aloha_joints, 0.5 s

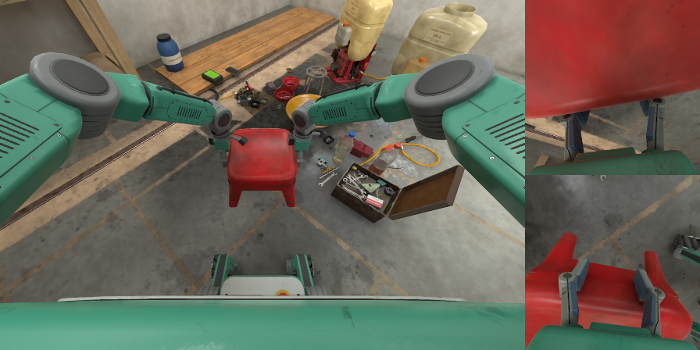R joints 85 6 46 57 -67 -51 -46, 598 -143 387, 0 -1 -100, -100 0 0, 70. L joints 85 6 45 57 -66 -50 -46, 598 149 387, -1 1 -100, -100 0 1, 70. Torso joints 17. Base. Head 0 57. Camera 117 0 1006, 54 0 -84, 0 -100 0
[1.486, 0.113, 0.784, 0.992, -1.154, -0.881, -0.803, 0.60, 1.483, 0.110, 0.797, 0.994, -1.172, -0.882, -0.796, 0.61, 0.017, 0.000, 0.000, 0.000, 0.000, 0.996]

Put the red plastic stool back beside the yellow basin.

[1.487, 0.107, 0.791, 0.994, -1.150, -0.877, -0.804, 0.60, 1.483, 0.104, 0.804, 0.994, -1.167, -0.879, -0.794, 0.60, 0.017, 0.051, 0.000, 0.000, 0.000, 0.995]
